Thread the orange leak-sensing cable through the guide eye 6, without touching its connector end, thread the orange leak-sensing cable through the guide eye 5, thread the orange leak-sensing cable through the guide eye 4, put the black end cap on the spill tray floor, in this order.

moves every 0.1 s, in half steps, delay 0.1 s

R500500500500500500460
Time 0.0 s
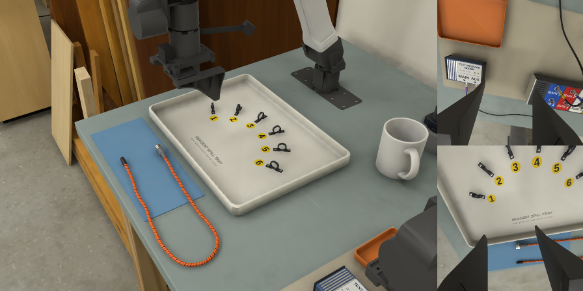C540 R490632453501600500550499414075 L565631327500600501551501414075

R492502494499492502460
R481506482496480505460
R468510469495466506479
R457514458494454508500
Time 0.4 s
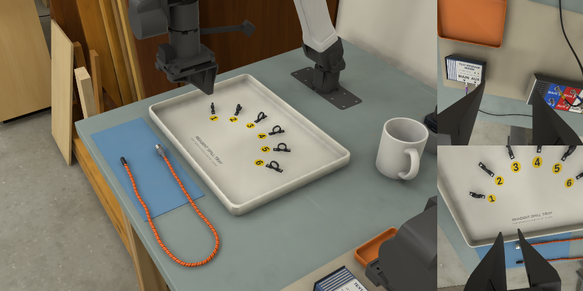C540 R490632453501600499552499415022 L565631327500600501551501414075

R449518449492444509500
R450522444492438509500
R452522448491436508500
R452522451491434508500
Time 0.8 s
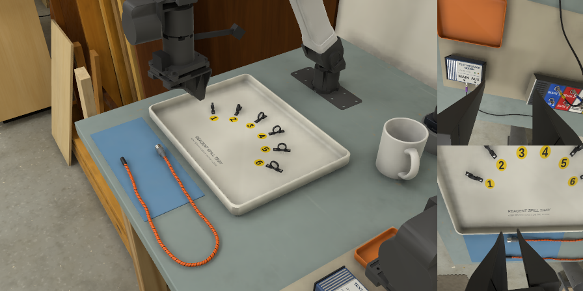C540 R485633448498600497567499426022 L565631327500600501551501414075

R452520451491434508500
R452522448492434509500
R454522448492434509500
R454522448492434509500
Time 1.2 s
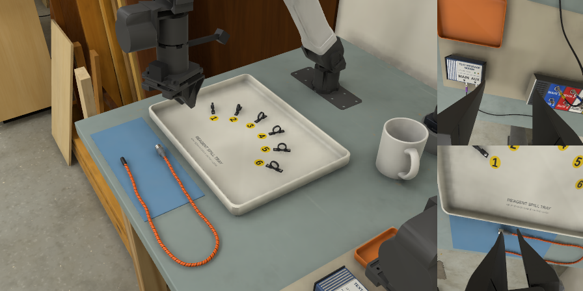C540 R480635443496600494583500445022 L565631327500600501551501414075

R454522448492434509500
R452522448492434509500
R450522447492434509500
R450524447491432508500
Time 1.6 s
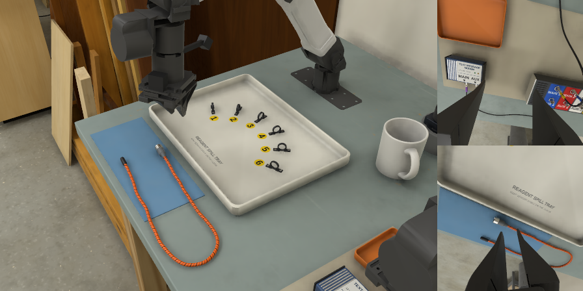C540 R475636439495599491594502467022 L565631327500600501551501414075

R453524447491432508500
R454524448491432508500
R459526449492432507500
R462528452495432506500
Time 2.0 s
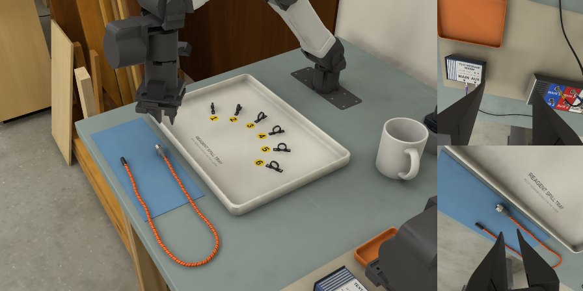C540 R469639433494599487600505494022 L565631327500600501551501414075

R462532449496432505500
R459536446495432506500
R448542437494434511500
R435548427490438515500
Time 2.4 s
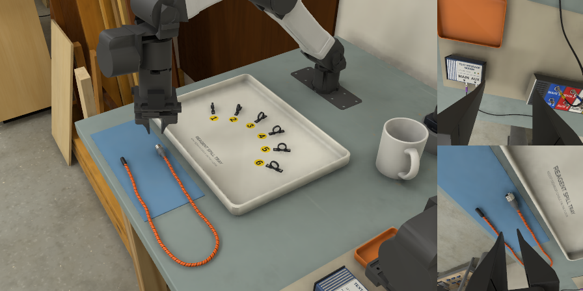C540 R465641429495599484598508516022 L565631327500600501551501414075

R426554426492448519500
R422556427492462522500
R430554436494472521500
R444546448
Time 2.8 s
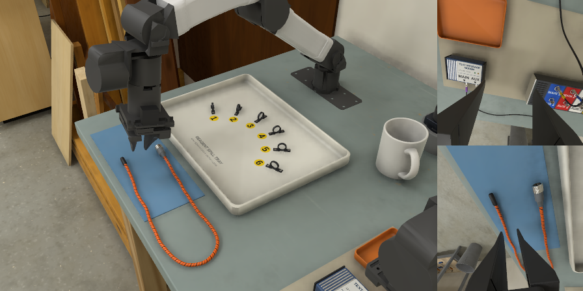C540 R456647422492598480593514535022 L565631327500600501551501414075

R463536463497488513500
hold
hold
hold
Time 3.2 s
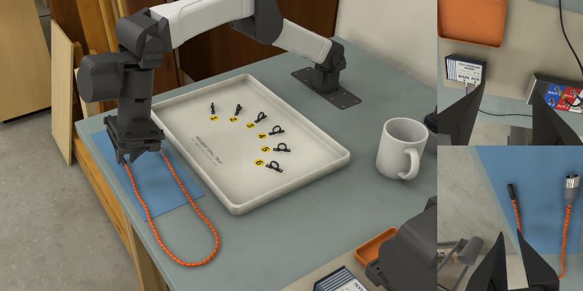C540 R451648417487596476590522538022 L565631327500600501551501414075

hold
hold
R502522494
R500504490499500504500
R498490486494502511500
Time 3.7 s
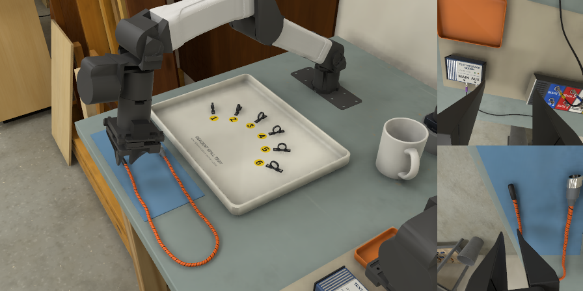C540 R450649417486596476590522538022 L565631327500600501551501414075

R501498483494502511500
R507506482
R505498478
R500496474
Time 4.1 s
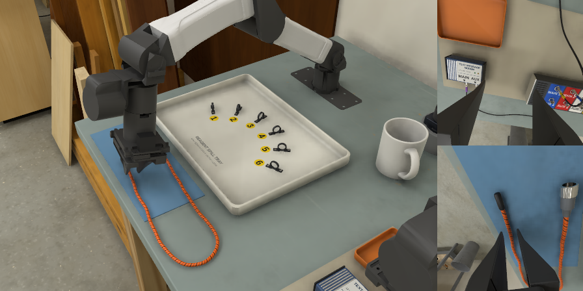C540 R452655417487597478590520538022 L565631327500600501551501414075

R499494479490502512500
R500500484492502509500
R505520491497502503500
R509538495503502497500
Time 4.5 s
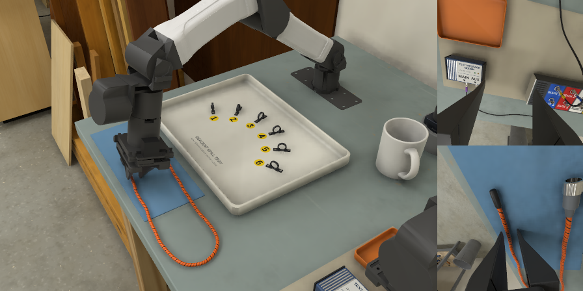C540 R454657416487596477590522538022 L565631327500600501551501414075

R508540493
R508540493503500497500
hold
hold
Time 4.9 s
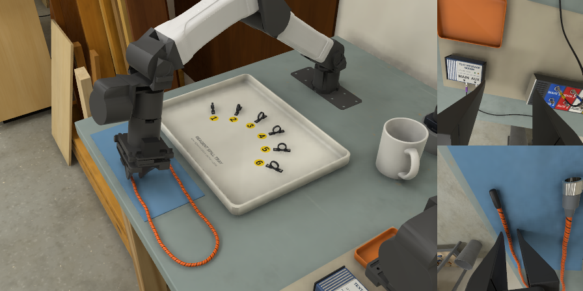C540 R454658416486597478590521538022 L565631327500600501551501414075

R507538495503500497478
hold
hold
hold
hold
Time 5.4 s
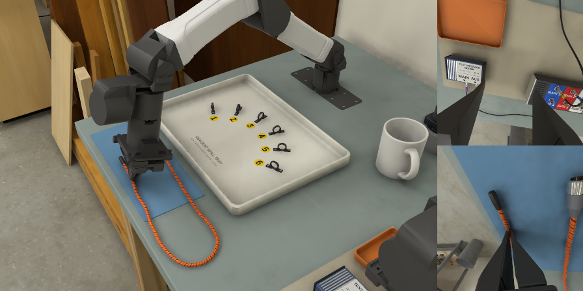C540 R453658416485596477590523538004 L565631327500600501551501414075

hold
hold
hold
R519514502502500494500
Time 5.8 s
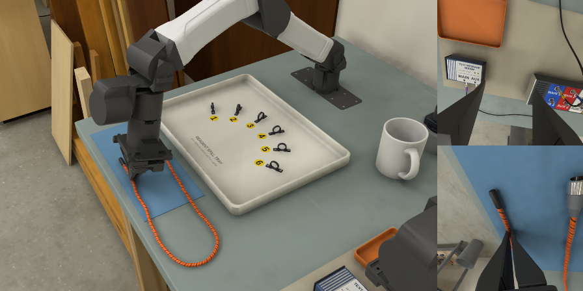C540 R453658416485596477590523537004 L565631327500600501551501414075

R526490506
R535468510501500493500
R544442512
R550418514499500492500
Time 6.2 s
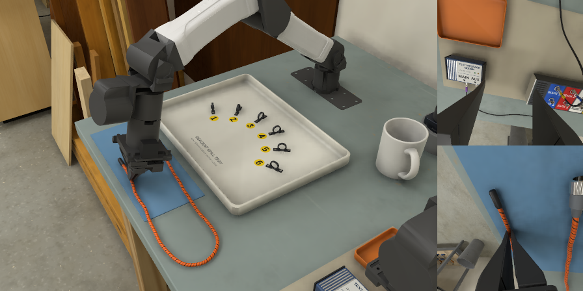C540 R453658416484596477590524537004 L565631327500600501551501414075

R550396514497500495500
R545380511
R547374512
R565374519497502495500
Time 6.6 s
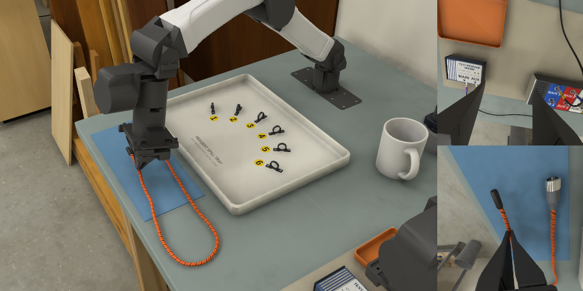C540 R458650418487597478590521537004 L565631327500600501551501414075

R587374529500504490500
R610380532500508487500
R629386534500512484500
R642406534497516485500
